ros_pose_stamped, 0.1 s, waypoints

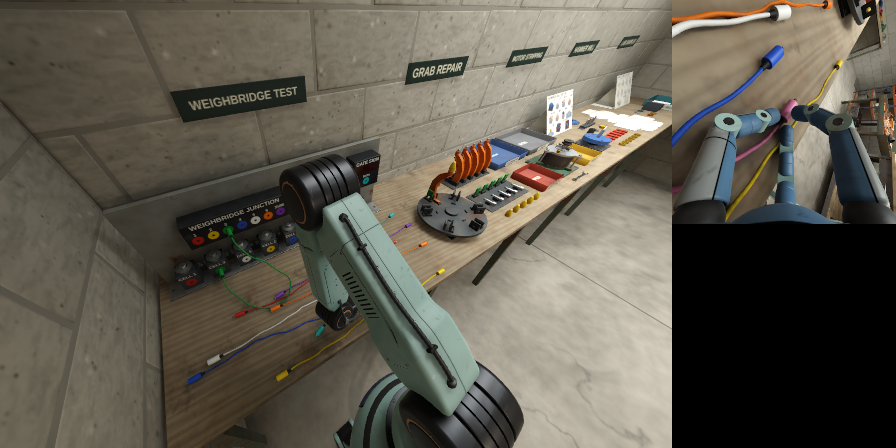R 279 -171 866, 5 -82 -57, -86 -33 39, 17, tips 0 -14 144, 16 9 147, -12 12 146. Base. Camera 39 168 1567, 62 -38 -69, -52 -85 0
pose: {position: {x: 0.2787, y: -0.1715, z: 0.8661}, orientation: {x: 0.777, y: -0.427, z: 0.247, w: 0.390}}
gripper: {position: 0.0166}
thumb: {thumb_x: 0.0000, thumb_y: -0.0137, thumb_z: 0.1443}
index: {index_x: 0.0157, index_y: 0.0093, index_z: 0.1468}
middle: {middle_x: -0.0123, middle_y: 0.0115, middle_z: 0.1457}
base: {forward: 0.0000, left: 0.0000, turn_left: 0.000}

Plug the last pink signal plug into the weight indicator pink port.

pose: {position: {x: 0.2765, y: -0.1737, z: 0.8597}, orientation: {x: 0.779, y: -0.427, z: 0.244, w: 0.389}}
gripper: {position: 0.0117}
thumb: {thumb_x: 0.0000, thumb_y: -0.0137, thumb_z: 0.1473}
index: {index_x: 0.0107, index_y: 0.0063, index_z: 0.1468}
middle: {middle_x: -0.0123, middle_y: 0.0065, middle_z: 0.1467}
base: {forward: -0.0004, left: 0.0001, turn_left: 0.000}
